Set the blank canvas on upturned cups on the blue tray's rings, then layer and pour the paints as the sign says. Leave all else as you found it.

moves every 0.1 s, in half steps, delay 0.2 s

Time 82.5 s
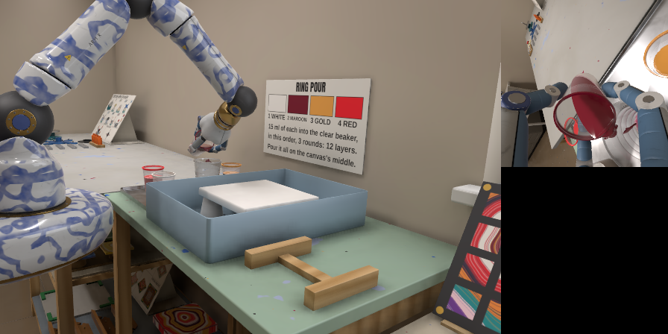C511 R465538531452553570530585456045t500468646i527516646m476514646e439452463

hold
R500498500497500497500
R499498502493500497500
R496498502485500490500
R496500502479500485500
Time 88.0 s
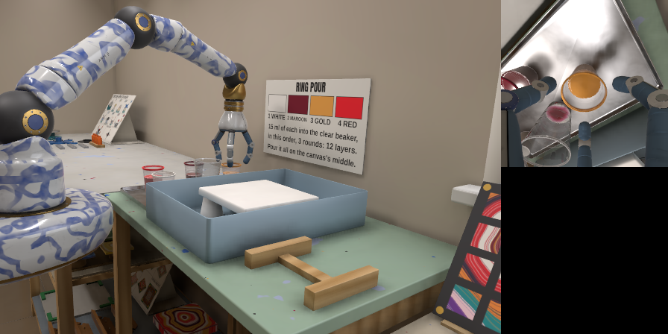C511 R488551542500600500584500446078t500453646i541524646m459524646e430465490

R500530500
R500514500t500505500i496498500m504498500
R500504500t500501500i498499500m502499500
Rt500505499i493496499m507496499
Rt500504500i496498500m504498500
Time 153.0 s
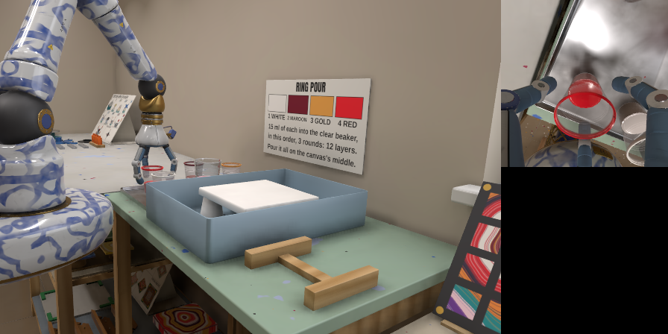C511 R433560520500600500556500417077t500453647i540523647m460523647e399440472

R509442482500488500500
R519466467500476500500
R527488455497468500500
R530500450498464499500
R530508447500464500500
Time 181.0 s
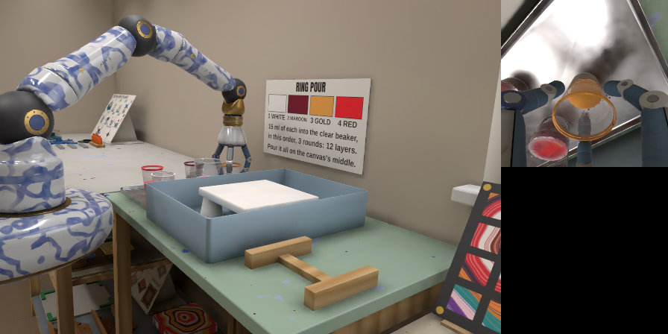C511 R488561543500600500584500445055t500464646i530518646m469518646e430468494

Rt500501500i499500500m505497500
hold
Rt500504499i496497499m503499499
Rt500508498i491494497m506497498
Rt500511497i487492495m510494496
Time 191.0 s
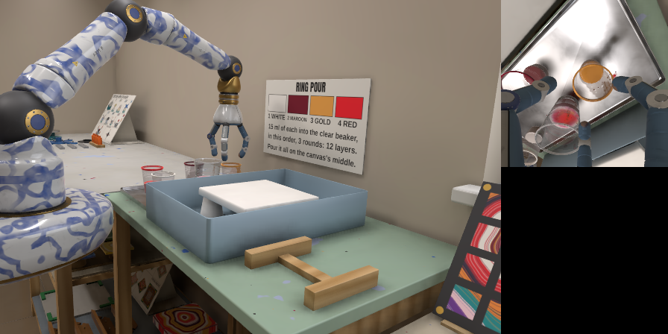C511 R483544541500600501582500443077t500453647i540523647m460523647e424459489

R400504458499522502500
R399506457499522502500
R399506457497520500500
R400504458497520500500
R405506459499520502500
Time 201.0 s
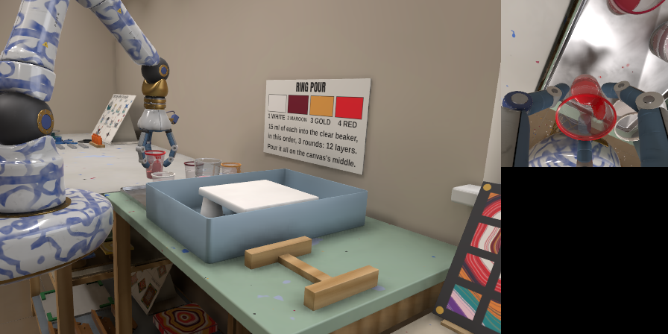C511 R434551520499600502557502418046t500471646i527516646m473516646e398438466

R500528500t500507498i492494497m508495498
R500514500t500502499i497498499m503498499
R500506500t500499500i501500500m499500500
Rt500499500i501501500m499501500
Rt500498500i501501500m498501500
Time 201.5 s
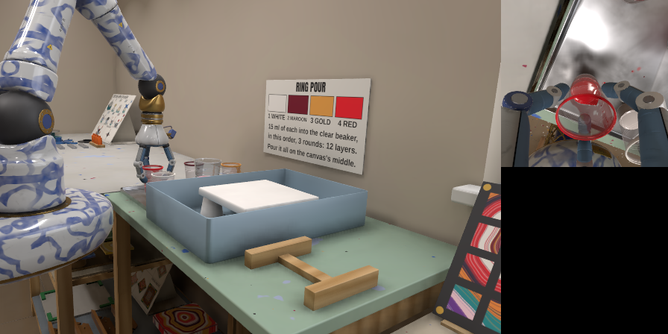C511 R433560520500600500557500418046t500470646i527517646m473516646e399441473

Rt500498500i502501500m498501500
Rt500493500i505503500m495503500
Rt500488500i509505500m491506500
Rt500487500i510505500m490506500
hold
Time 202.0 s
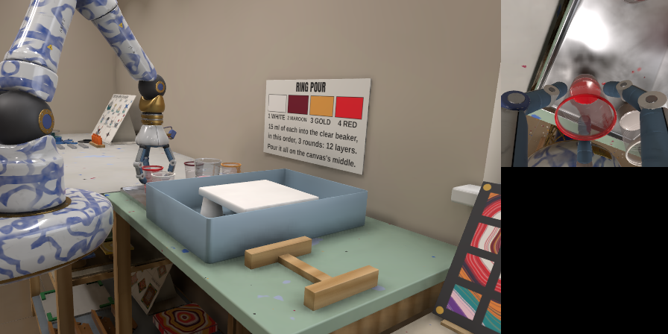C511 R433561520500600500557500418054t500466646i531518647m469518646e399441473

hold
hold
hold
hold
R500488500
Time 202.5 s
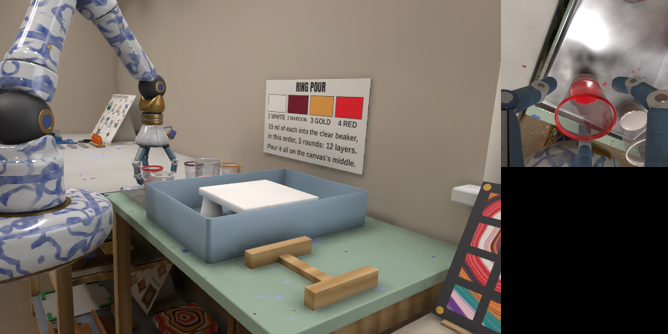C511 R433561520500600500557500418077t500453646i540523646m460524646e399441473

R500472500t500497500i503501500m497501500
R501452498500498500500t500492500i508504500m493504500
R504438498500492500500t500491500i508504500m492504500
R510440500500482500500t500494500
R516452500500472500500
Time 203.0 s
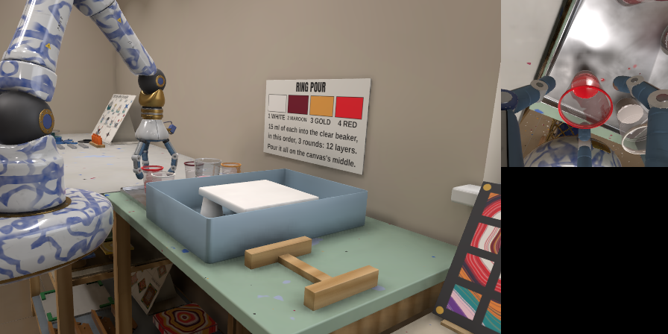C511 R433555520500600500557500418083t500450646i543525647m457525646e398439469

R520470501500466500500i501501500
R521486499500464500500
R520496501500462500500
R520496501500462500500
R520496501500462500500
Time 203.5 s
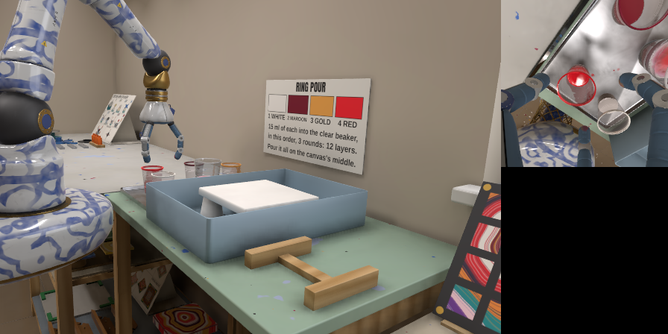C511 R437545520500600500576500434095t500444647i548528647m452528646e398437464

R520496501500462500500
R521496499500462500500
R521494499500462500500
R521494499500462500500
R520496501500462500500
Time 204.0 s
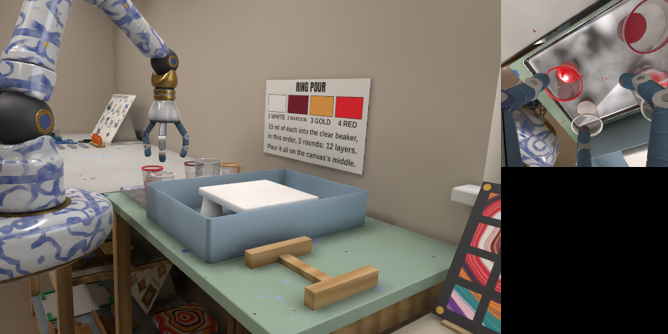C511 R442544520500600500594500465095t500444647i548528647m452528646e401437465

R520496501500462500500
R521496499502462501500
R521496499502462501500
R521496499500462500500
R520494501500462500500
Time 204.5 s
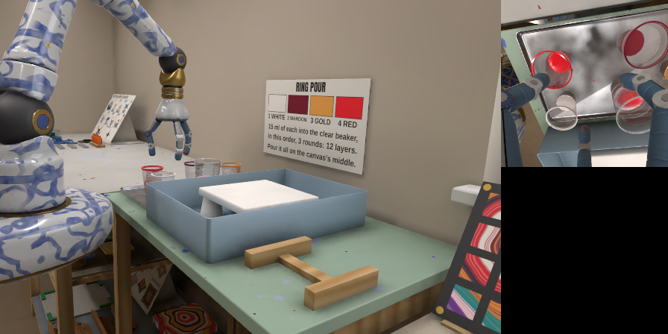C511 R448543520500600500600500499095t500444647i548528647m452528646e404438465

R520494501500462500500
R521496499500462500500
R520496501500462500500
R520496501500462500500
R521496499500464500500
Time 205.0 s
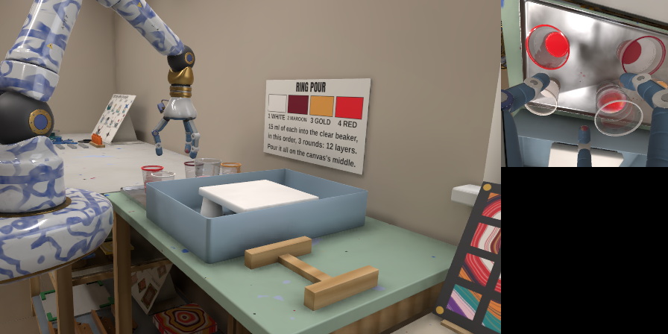C511 R453541520500600500594500534095t500444647i548528647m452528646e407439466

R521494499502462501500
R520494501502462501500
R520496501501462498500
R520496501501462498500
R521496499500462500500
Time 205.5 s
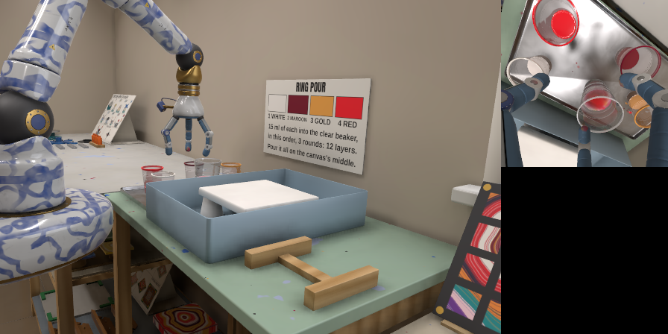C511 R459540520500600500577500564095t500444647i548528647m451528646e410440466

R521496499500462500500
R521496499500462500500
R520494501500462500500
R523494500500462500500
R520496501500462500500
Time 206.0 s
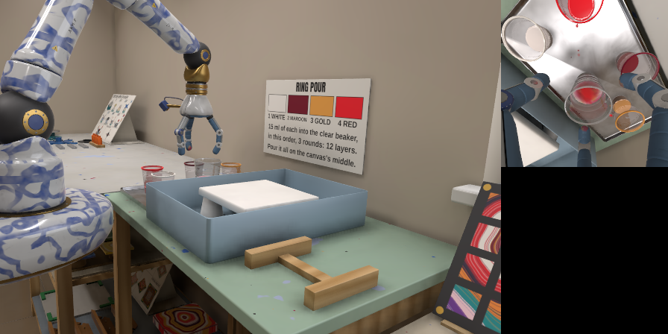C511 R464539520500600500550500587095t500444647i548528647m451528646e413441467

R521496499500464500500
R520496501500464500500
R517504501500468500500
R514514499500474500500
R508522499501484498500
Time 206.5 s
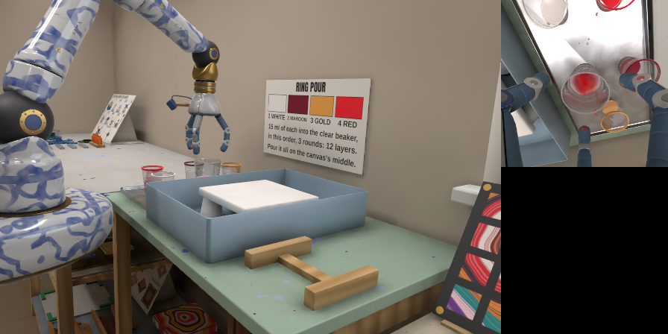C511 R470538520500600500518500598095t500444647i548528647m451528646e417442467

R503522500
R500514500500500500500
R500506500
hold
hold
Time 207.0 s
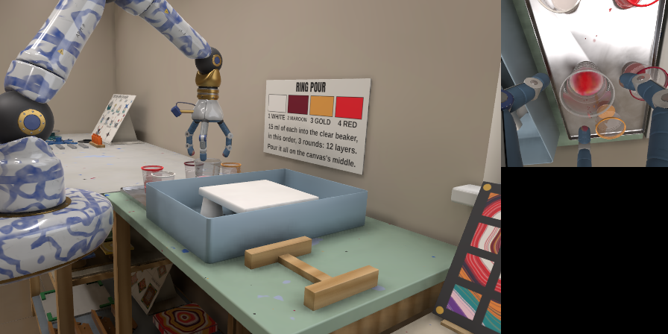C511 R472542520500600500505500600095t500444647i548528647m451528646e420444468

R505508507
R510522510502500501500
R508546509
R505562504t500503500i498499500m503498500e514520527
R502556501t500505500i496498500m505497500
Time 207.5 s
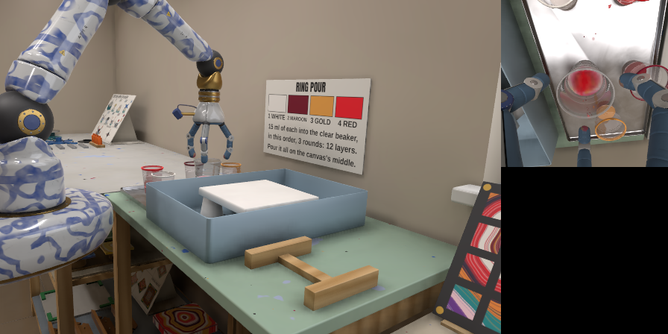C511 R472545521500600500505500600095t500444647i548528647m451528646e421445470

R500538500
R498518499t500504500i496497500m504498500
R498506499t500502500i497498500m503498500
R500500500t500507500i491495500m509495500
Rt500504500i496498500m503499500
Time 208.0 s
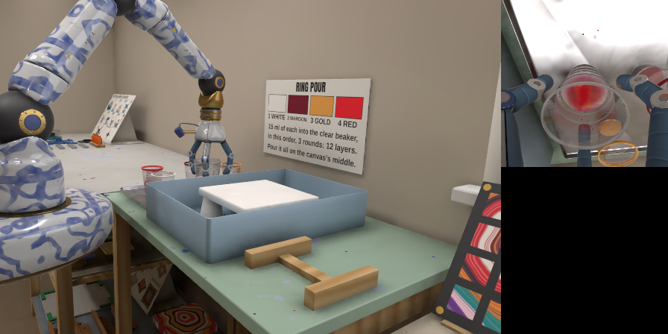C511 R473557521500600500505500600086t500449647i545526647m456525646e424449475

Rt500505500i496498500m504498500
Rt500505500i496498500m504498500
hold
Rt500505500i496497500m504498500
Rt500499500i501500500m504498500
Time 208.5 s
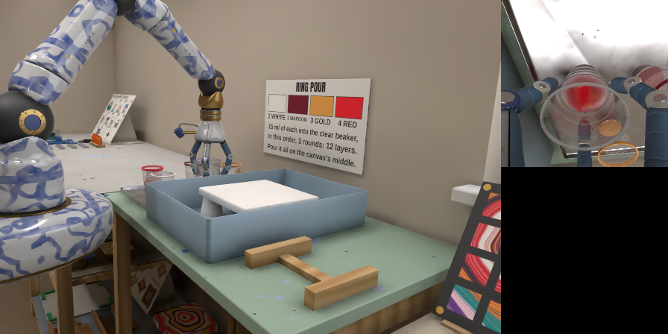C511 R473557522500600500505500600071t500456647i538522647m462522646e424449475

Rt500499500m504498500
Rm504498500
Rm504498500
Rm504498500
Rt500502500i497498500m502498500
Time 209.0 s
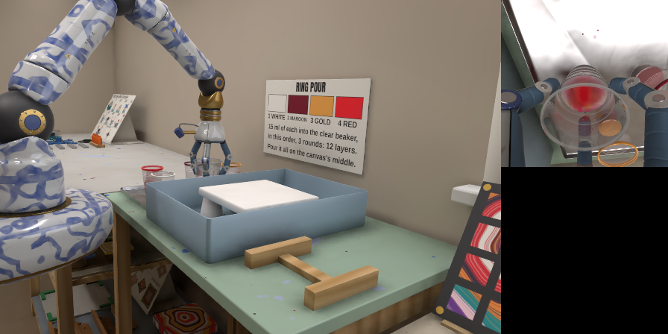C511 R473557522500600500505500600066t500457647i538522647m468519646e424449475

Rt500508499i490494498m508495498
Rt500513497i484491496m514491495
Rt500514497i483490495m517490494
hold
Rt500513497
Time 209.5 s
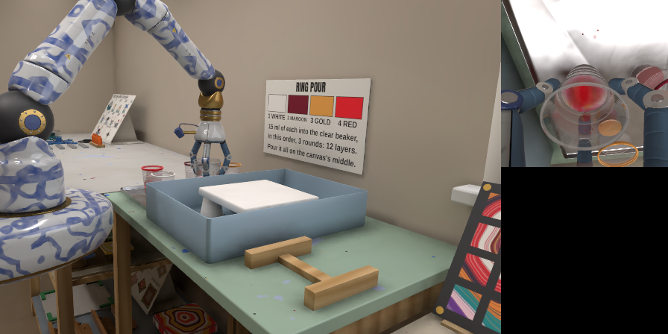C511 R473557522500600500505500600062t500459647i536520646m471517646e424449475

Rm515491494
hold
hold
hold
R500488500
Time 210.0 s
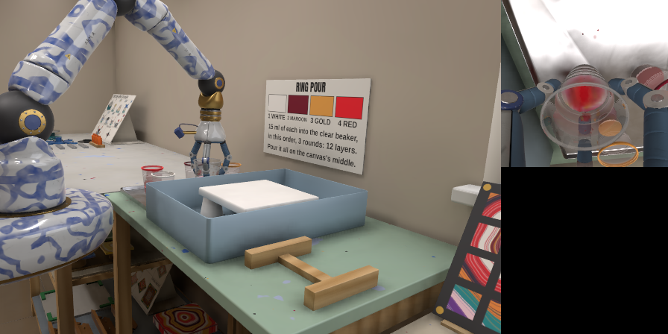C511 R473557522500600500505500600060t500459646i536520646m472517646e424449475

R500476500
R501456498
R502440494502502501500t500515497i482490495m516490494
R508426483505504504500
R517422473508506509500
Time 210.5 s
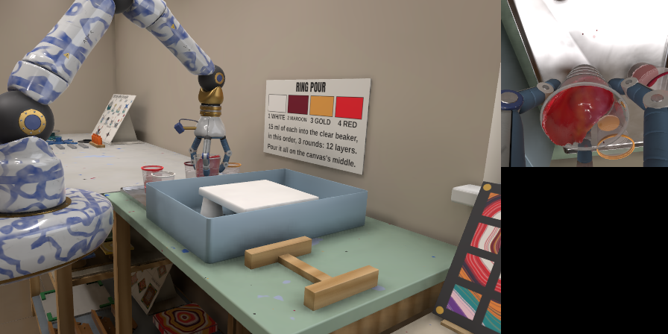C511 R473552521500600500505500600060t500459646i536520646m472517646e423447473

R528430456515510517500
R536444439519514521500
R542466429522516523500
R545482426524516525500
R548492425525518526500
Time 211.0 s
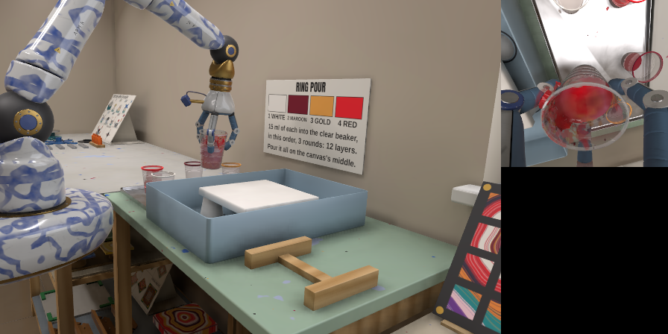C511 R478535513490599511514491599060t500460647i535520646m472517646e423442462

R548492425525518526500
R545492426524518525500
R545494426524518525500
R543496424524516525500
R544496427524516525500
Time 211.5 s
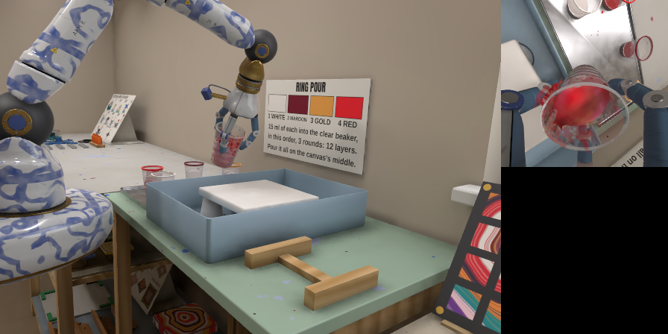C511 R490531494472590535533475591060t500460647i535520646m472517646e434445452

R534506442519514518500
R521518461513510513500
R511522480
R505520494
R500512500500500500500
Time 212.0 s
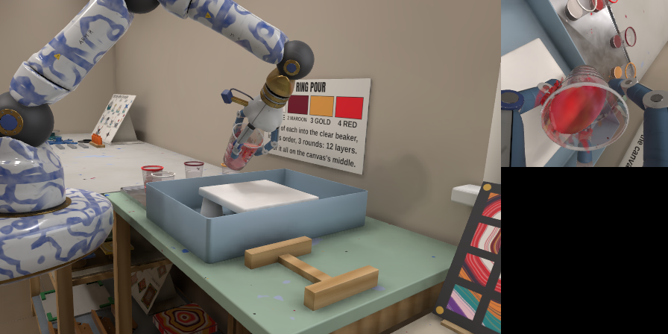C511 R499532478463575554550467580060t500460647i535520646m471517646e447453443

hold
hold
hold
hold
hold
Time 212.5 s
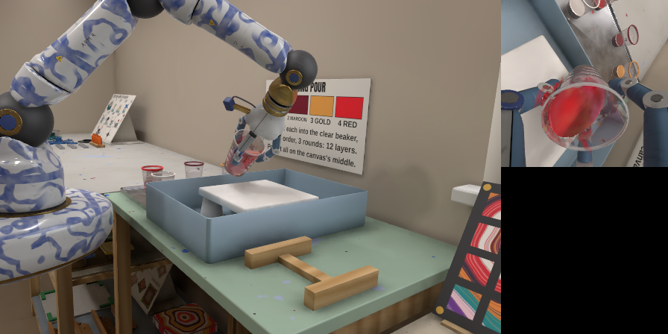C511 R499535477462575555550467580060t500460647i535520646m471517646e449455442

hold
hold
hold
hold
R500498500502500501500
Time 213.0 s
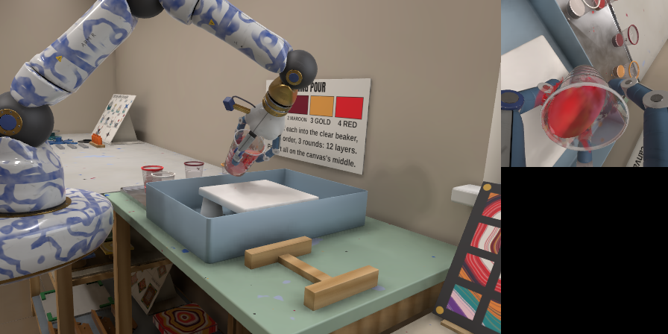C511 R499535477462575555550467580060t500460647i535520646m471517646e449455442

hold
R501500498503500503500
R500502497508500506500
R501506496512500507500
R502508494515500510500
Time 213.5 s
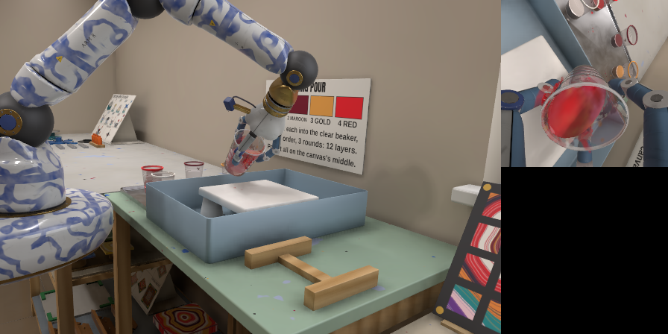C511 R499535477462574556551466579060t500460647i535520646m471517646e449455442

R501508496517500511500
R504508495517500511500
R503508497515500510500
R501508496514500509500
R501506496512500507500
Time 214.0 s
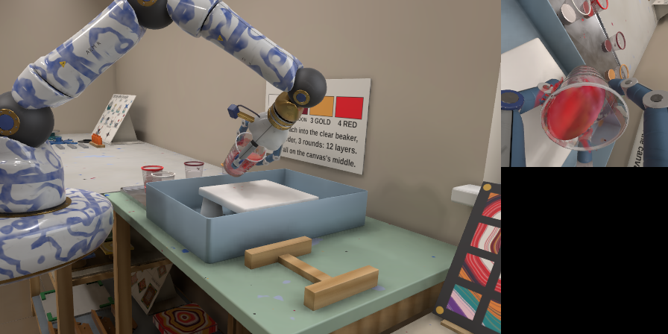C511 R500537477456562565554461575060t500460647i535520646m471517646e455461438

R501504496511500509500
R503504497509500508500
R501504498509500508500
R501506498511500506500
R500506497511500506500
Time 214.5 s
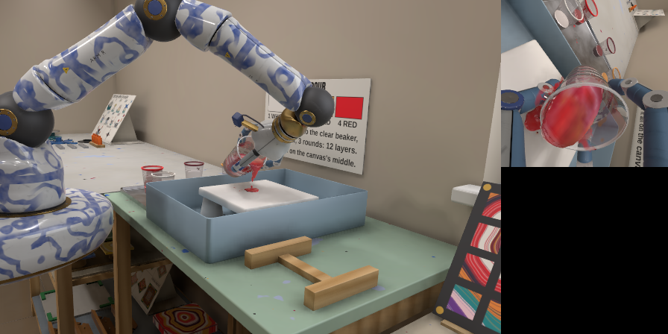C511 R500539476451552570557457571060t500460647i535520646m471517646e459466435

R501506496509502508500
R501504498509500508500
R501504498509500505500
R503506497509500505500
R501504496509500508500e511520499
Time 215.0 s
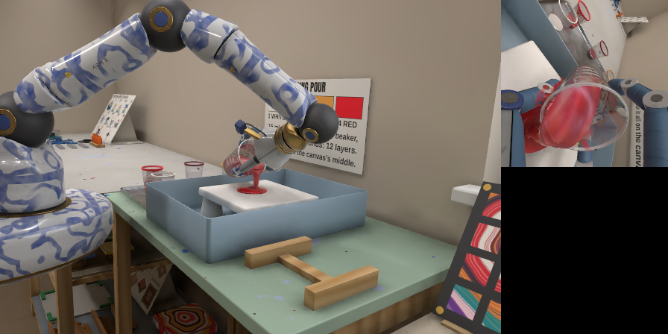C511 R500540476449542575560455566060t500460647i535520646m471517646e463471433

R501504496509500508500
R501504498511500506500
R503504497511500506500
R503504497509500508500
R500504497509500508500e509522482
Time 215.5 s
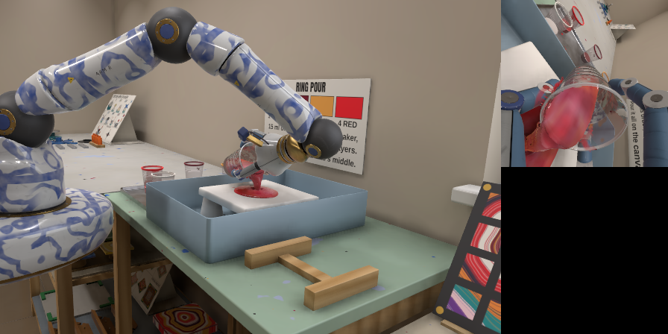C511 R500541475447533578562453563060t500460647i535520646m471517646e466477431

R500504497511500506500
R503504497511500506500e508522478
R503504497508500506500
R502502494508500506500e506522477
R503500497511500506500e506524477
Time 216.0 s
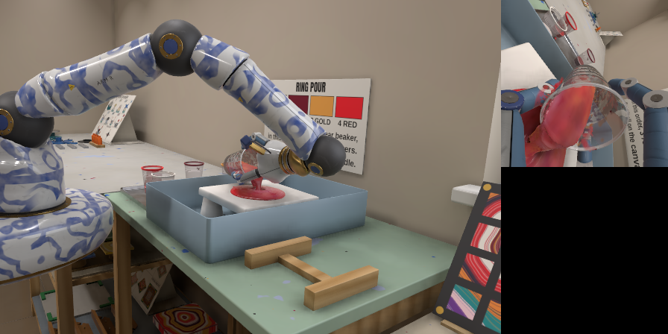C511 R501542475445523580565451558060t500460647i535520646m471517646e468482427

R503500497512502507500
R501500496511502509500e506524479
R501498496511500509500
R502498494511500506500e506526479
R503498497511500506500
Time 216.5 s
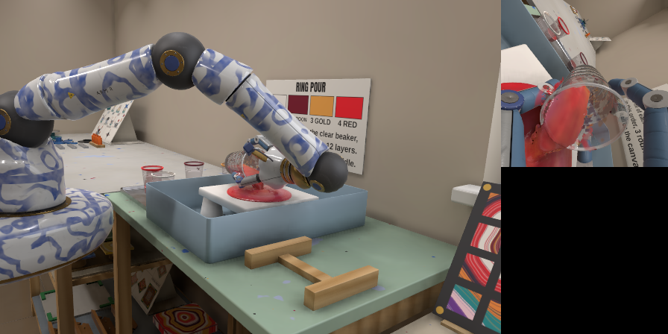C511 R501542474444512582568450554060t500460647i535520646m471517646e470488422

R503496497512500507500e504526480
R503496497512500507500
R502494494511500509500e504526483
R502490494512500510500
R502484494515500510500e501524480
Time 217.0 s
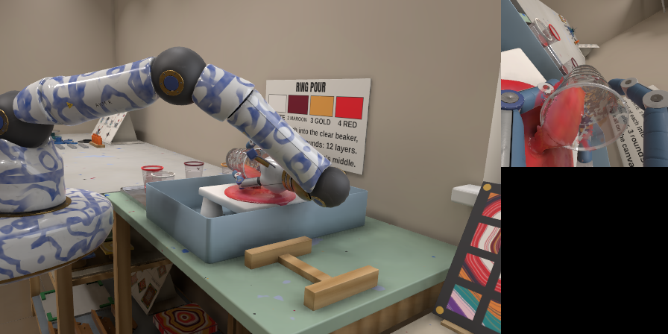C511 R502541473443500582571450549060t500460647i535520646m471517646e471495417

R504480495515500510500e499522482
R505478494515500510500e498522480
R503476493517500511500e498520483
R503476493517500511500e498522480
R502478494514500511500e496522476
